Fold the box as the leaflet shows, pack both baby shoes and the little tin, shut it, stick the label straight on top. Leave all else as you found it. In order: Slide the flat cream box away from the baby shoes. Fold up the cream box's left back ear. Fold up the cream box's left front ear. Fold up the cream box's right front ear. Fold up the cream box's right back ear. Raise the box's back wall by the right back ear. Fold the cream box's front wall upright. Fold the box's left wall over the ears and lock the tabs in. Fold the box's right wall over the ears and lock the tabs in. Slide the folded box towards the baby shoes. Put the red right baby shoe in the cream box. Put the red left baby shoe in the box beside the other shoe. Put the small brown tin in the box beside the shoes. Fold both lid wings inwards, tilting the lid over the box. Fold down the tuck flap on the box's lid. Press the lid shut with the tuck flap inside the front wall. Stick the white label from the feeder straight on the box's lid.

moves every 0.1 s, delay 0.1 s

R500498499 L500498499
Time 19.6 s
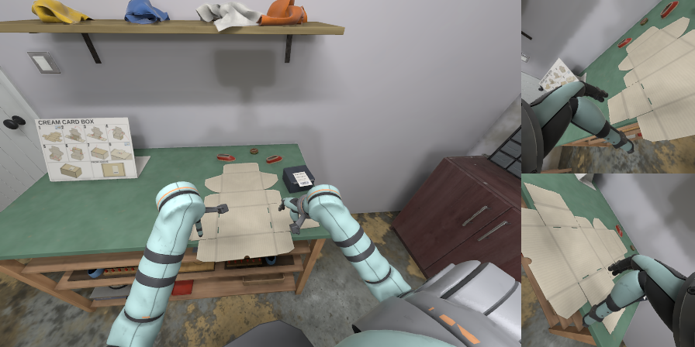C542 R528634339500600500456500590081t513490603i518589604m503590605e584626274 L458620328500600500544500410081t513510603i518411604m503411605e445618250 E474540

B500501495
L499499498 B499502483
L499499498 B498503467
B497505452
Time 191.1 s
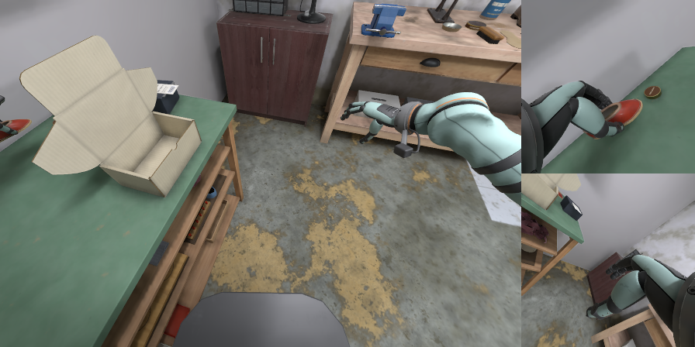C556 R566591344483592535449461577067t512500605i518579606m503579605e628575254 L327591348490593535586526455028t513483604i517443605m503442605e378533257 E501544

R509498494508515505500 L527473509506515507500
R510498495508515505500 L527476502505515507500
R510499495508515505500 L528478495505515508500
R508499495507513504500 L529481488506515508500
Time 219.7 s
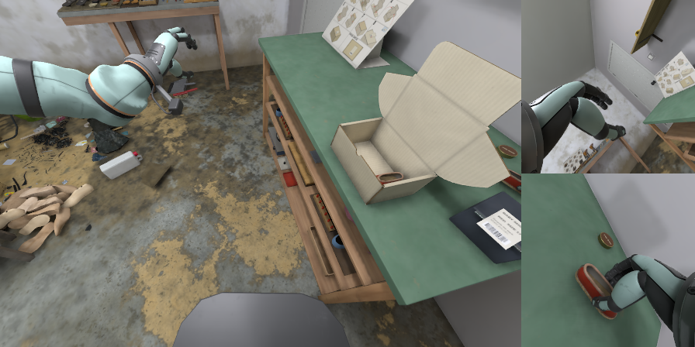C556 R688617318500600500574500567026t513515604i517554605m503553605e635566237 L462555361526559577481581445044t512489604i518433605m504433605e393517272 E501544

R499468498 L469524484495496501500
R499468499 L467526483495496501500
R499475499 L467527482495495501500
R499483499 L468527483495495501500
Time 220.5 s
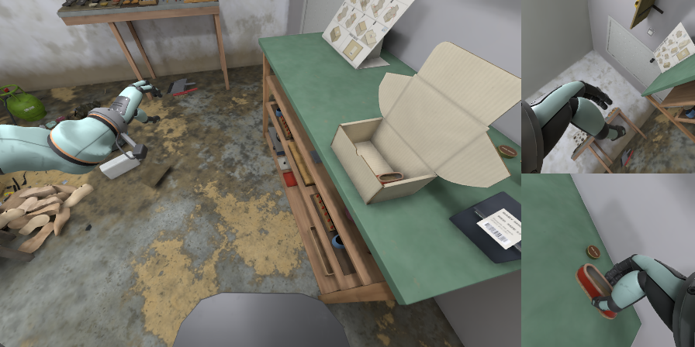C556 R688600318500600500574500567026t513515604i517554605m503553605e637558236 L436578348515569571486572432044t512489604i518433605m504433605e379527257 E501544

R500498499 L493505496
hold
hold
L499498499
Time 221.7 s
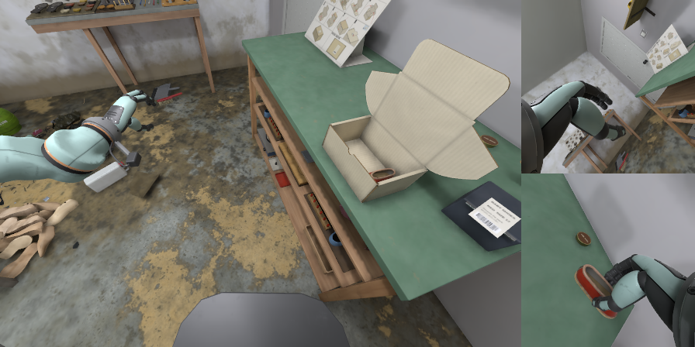C556 R688601318500600500574500567026t512515605i517554605m504553605e637558238 L432581347513571570486571431044t512489604i518433605m504433605e378528252 E501544

R499498499 B522526446
B525528441
B527530436
B529533431
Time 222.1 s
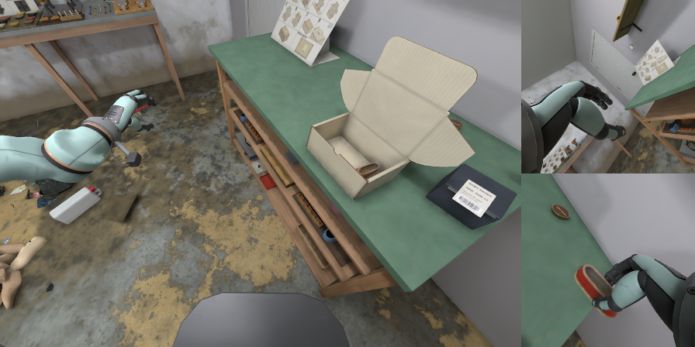C556 R688600319500600500574500567026t512515605i517554605m504553605e637558239 L432581347513570570487571431044t512489604i518433605m504433605e378528251 E501544

B531535427
B532536424
B533536422
B534537420
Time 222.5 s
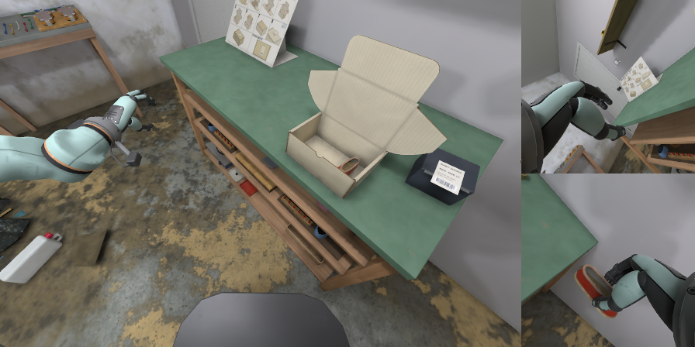C556 R688600318500600500574500567026t512515605i517554605m504553605e638558239 L432581347513571570487571431044t512489604i518433605m504433605e379528250 E501544

B534538419
B534538419
B534538420
B534537420
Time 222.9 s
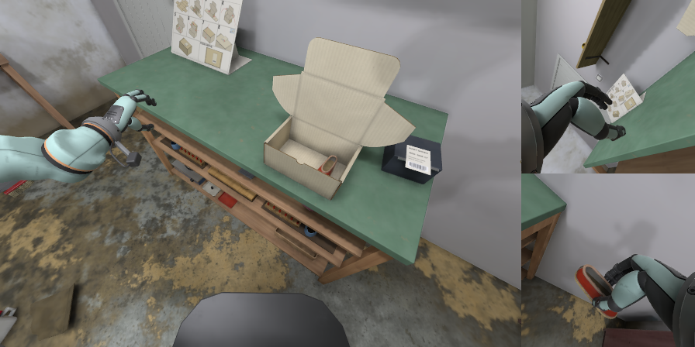C556 R688600318500600500574500567026t512515605i517554605m504553605e638558239 L432581346513571570487571431044t512489604i518433605m504433605e379528250 E501544

B533536422
B532535426
B530534430
B528532433
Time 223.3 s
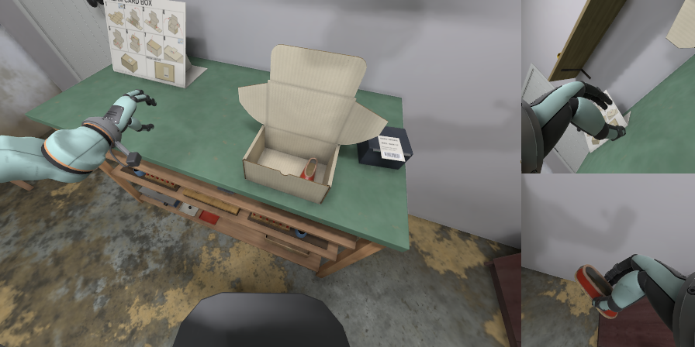C556 R688600318500600500574500567026t512515605i517554605m504553605e638558238 L432581346513571570487571431044t512489604i518433605m504433605e379528250 E501544

Ri500496499m500494497 B526529437
B524527443
B521524449
B518521456
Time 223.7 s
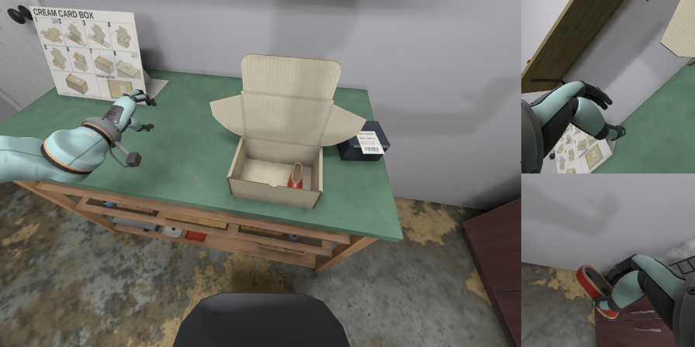C556 R688600318500600500574500567026t512515605i517554605m503553605e638558237 L432581346513571570487571431044t512489604i518433605m504433605e379528251 E501544

B515518463
B512515470
B509512477
B506508484
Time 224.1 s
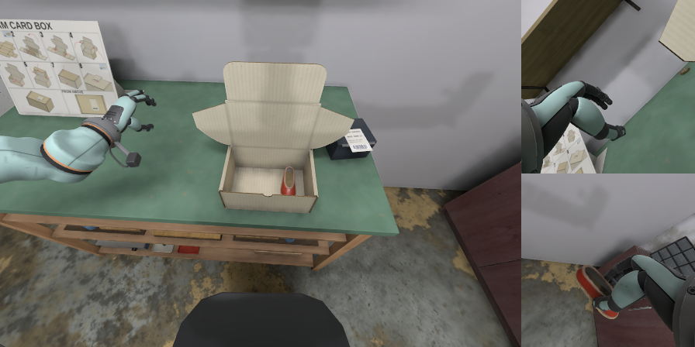C556 R688600318500600500574500567026t512515605i517554605m503553605e637558236 L432581346513571570487571431044t512489604i518433605m504433605e378528253 E501544

B503503492
hold
hold
hold
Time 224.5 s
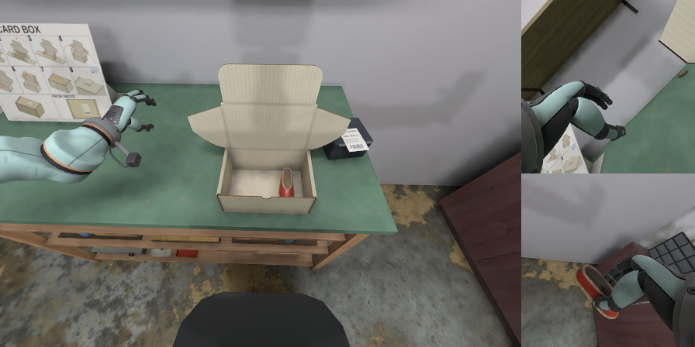C556 R688600318500600500574500567026t512515605i517554605m503553605e637558236 L432581346513571570487571431044t512489604i518433605m504433605e378528255 E501544

hold
hold
R492496500500495500500
R486494499500490500500
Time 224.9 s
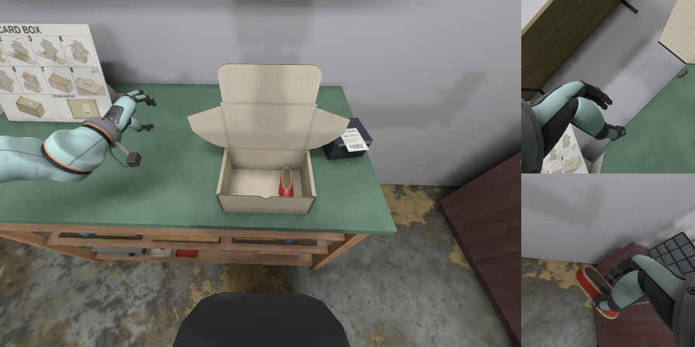C556 R687600318500600500573500568026t512515605i517554605m503553605e637558236 L432581346513571570487571431044t512489604i518433605m504433605e378528255 E501544

R481493499500486500500
R477492500500483500500
R475491500500482500500t501511498
R474491501500482501500
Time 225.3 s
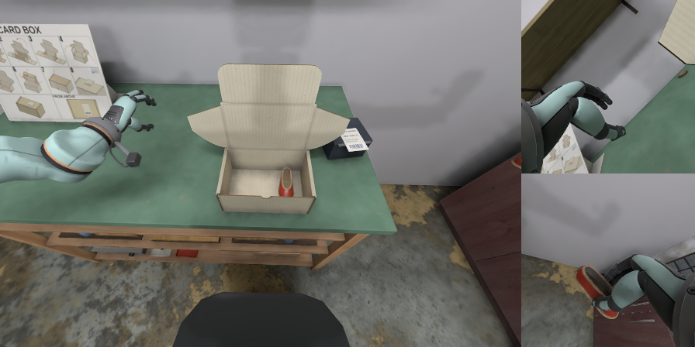C556 R679598319501600500556500583026t512515605i517554605m503553605e637556232 L432581346513570570487571431044t512489604i518433605m504433605e378528255 E501544

R473492501500481501500
R472492500500481500500
R470492499500482500500
R469492499500482501500
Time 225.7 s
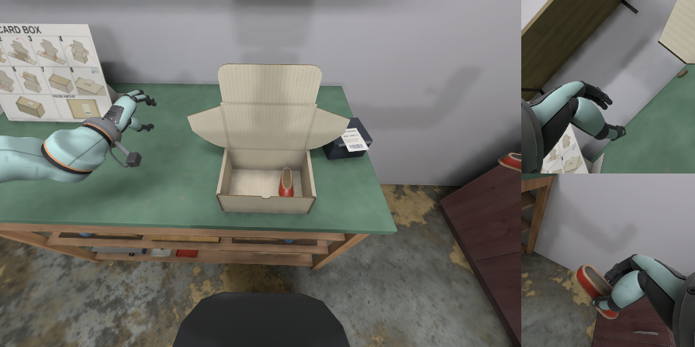C556 R667595319501600500531500595026t513515605i517554605m503553605e638555228 L432581346513571570487571431044t512489604i518433605m504433605e378528255 E501544

R468492499500482501500
R466493499500482501500
R463493499500482501500
R461493499500482501500
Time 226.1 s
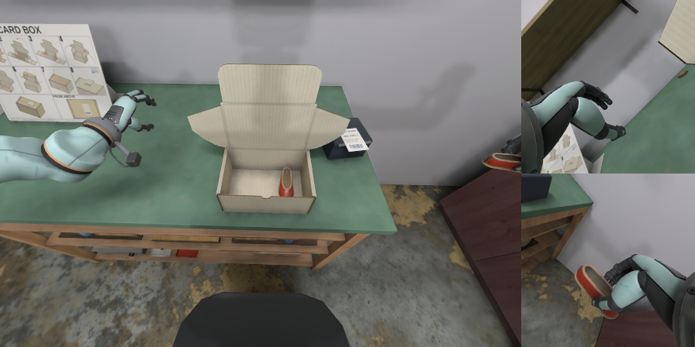C556 R652593320501600500503500600026t513515605i517554605m503553605e638556225 L432581346513571570487571431044t512489604i518433605m504433605e378528255 E501544

R459493498500481500500
R456494498500481500500
R453494498500482501500
R451494498500482501500
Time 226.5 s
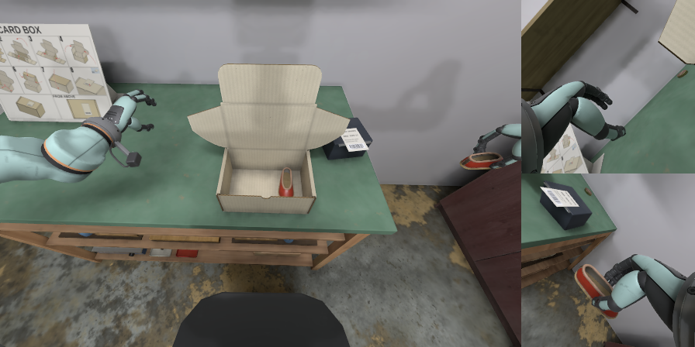C556 R634591319501600500475500597026t513515605i517554605m503553605e638557225 L432581346513571570487571431044t512489604i518433605m504433605e378528255 E501544

R450494498500481501500
R450494498500481501500
R450494497500482501500
R448494497500482501500
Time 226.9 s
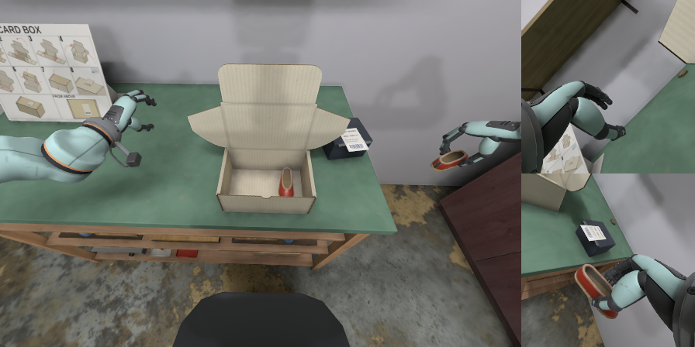C556 R612589319501600500449500586026t513515605i517554605m503553605e638556228 L432581346513571570487571431044t512489604i518433605m504433605e378528255 E501544

R447494497500482501500e497504521
R447494497500483501500e495508526
R446495497500483501500e493510529
R446495497500484501500e491511532
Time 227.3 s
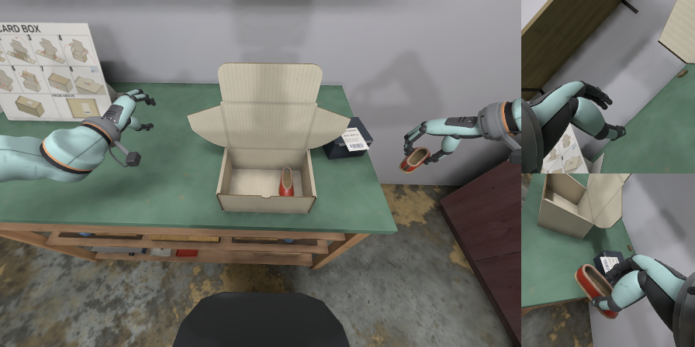C556 R589587318501600500428500570026t513515605i517554605m503553605e637557236 L432581346513571570487571431044t512489604i518433605m504433605e378528255 E501544

R446496497500485500500e488512536
R446496497500485500500e485514538
R446496497500486501500
R447497496500487501500
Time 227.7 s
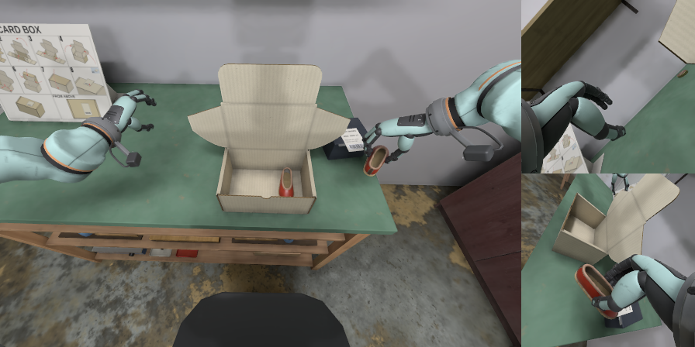C556 R566586317501600500414501551026t513515605i517554605m503553605e632562251 L432581346513571570487571431044t512489604i518433605m504433605e378528255 E501544

R447497496500487501500
R446497496500487501500
R446497496500488500500
R446497497500488500500e464509538
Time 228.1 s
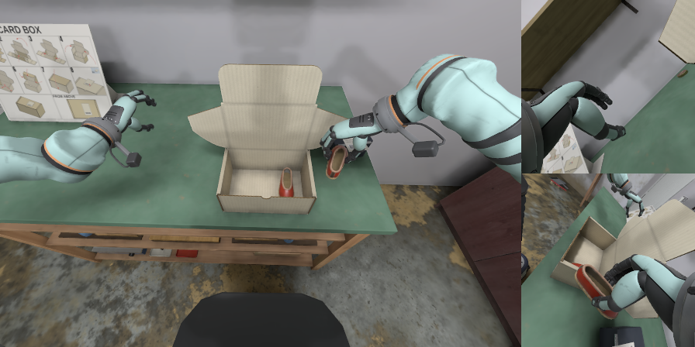C556 R542586315501600500406501533026t513515605i517554605m503553605e622566268 L432581346513571570487571431044t512489604i518433605m504433605e378528255 E501544

R447497496500487501500e460509536
R448497496500488501500e459507532
R449497496501488501500
R454497496501489501500
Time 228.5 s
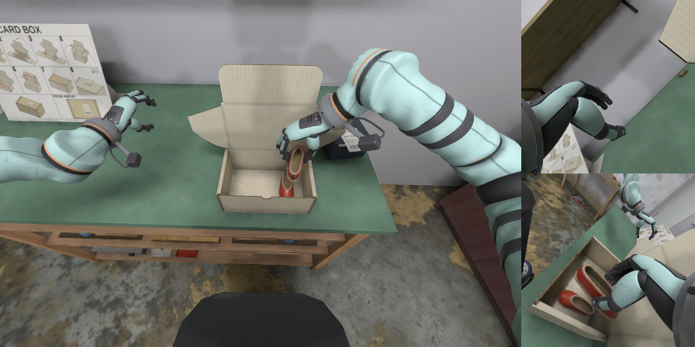C556 R519585314501600499401501515026t513515605i517554605m503553605e605569283 L432581346513571570487571431044t512489604i518433605m504433605e378528255 E501544

R465498497500492500500
R477498498500495500500t499510498
R489498498
R498498498501499501500
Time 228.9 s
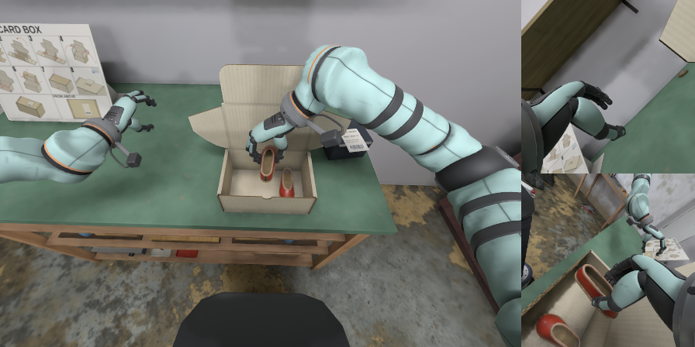C556 R505585313501600499400501504026t513515605i517554605m503553605e592568291 L433581346513571570487571431044t512489604i518433605m504433605e379528255 E501544

hold
hold
hold
hold
R502499500
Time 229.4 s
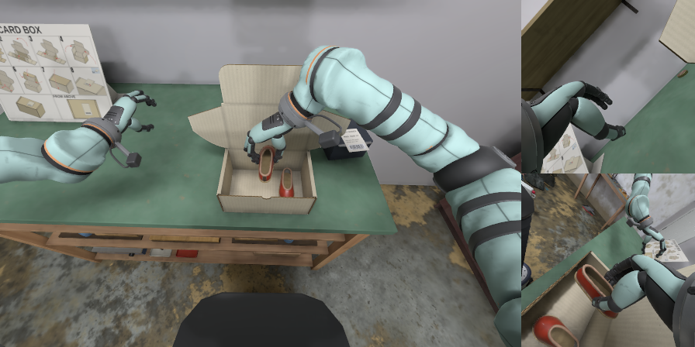C556 R505585313500600500400500503026t512515604i517554605m503553605e591568292 L432581346513570570487571431044t512489604i518433605m504433605e378528255 E501544

R503499500
hold
hold
hold
R501506501
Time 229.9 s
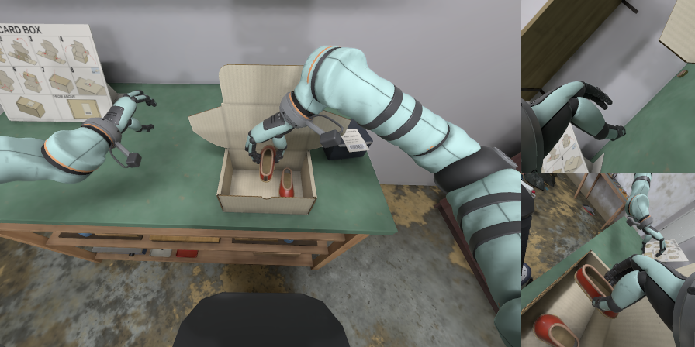C556 R505585313500600500400500503026t512515604i517554605m503553605e591569291 L432581346513570570487571431044t512489604i518433605m504433605e378528255 E501544

R501515503
R502526504
R502535504
R501538502e497531489
